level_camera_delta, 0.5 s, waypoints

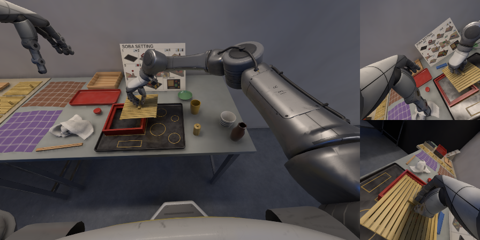R -211 444 485, 0 100 -2, -100 -1 -10, 9, tips 16 38 134, 25 63 136, 7 63 135, -11 62 131. L -376 174 388, 0 100 0, 5 0 -100, 104, tips 9 10 133, 25 -112 135, 6 -113 135, -11 -113 131. Base. Head -3 50. Camera 1387, 0 77 64, 100 0 0

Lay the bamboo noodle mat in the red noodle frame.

R420517481501500500491t500522492i498487495m500493497r500497499 L500500500500500500500 B500500500 E500500
